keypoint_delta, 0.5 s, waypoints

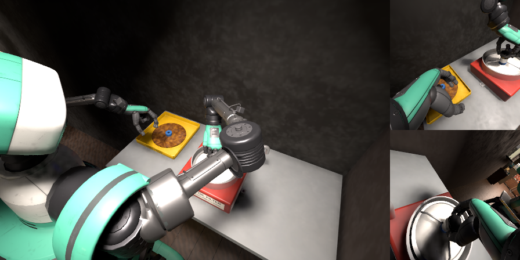R 73 647 525, 1 100 0, -3 0 -100, 39, tips 15 21 124, 24 74 125, 6 75 125, -10 40 64, -21 40 57. L -213 598 642, 30 91 -29, -69 0 -72, 51, tips 15 -14 125, 23 -80 126, 7 -80 125, -10 -40 66, -21 -39 60. Base. Camera 804, -2 69 72, 100 2 0

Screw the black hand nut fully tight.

R499500495537500462462501543t505539485i498479495m499477492r500500495l501500496 L500500500497500497503500503t500500500i500500500m500500500r500500500l500500500 B500500500
